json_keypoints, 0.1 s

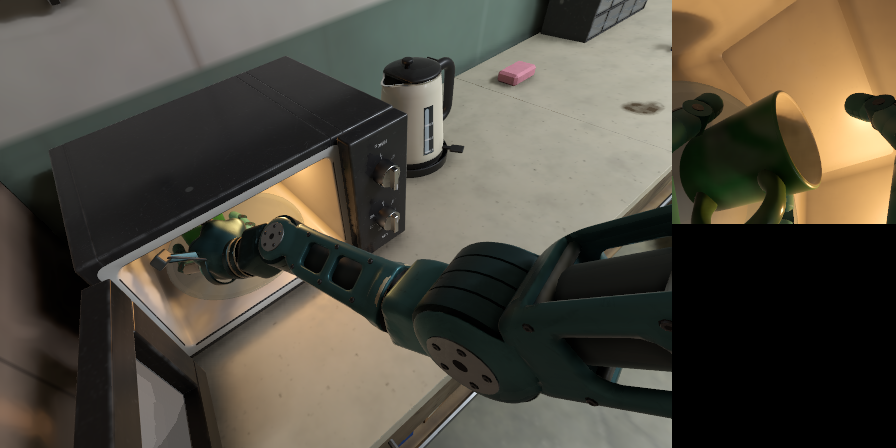R 432 584 80, 67 73 -13, 69 -53 50, 109, tips 0 -63 153, 54 31 152, -55 32 152. Camera 52 233 482, 67 19 -72, 15 -98 -13
{"arm": {"points": [352.4, 496.0, 96.4, 388.0, 618.4, 48.2, 476.8, 549.4, 112.2], "thumb": [0.0, -62.9, 152.7], "index": [54.4, 31.4, 152.5], "middle": [-54.8, 31.6, 152.5]}}

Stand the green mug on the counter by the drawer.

{"arm": {"points": [353.9, 497.3, 96.4, 389.2, 619.8, 47.7, 478.4, 550.8, 111.9], "thumb": [0.0, -63.0, 152.6], "index": [55.0, 31.2, 152.4], "middle": [-55.0, 32.2, 152.4]}}
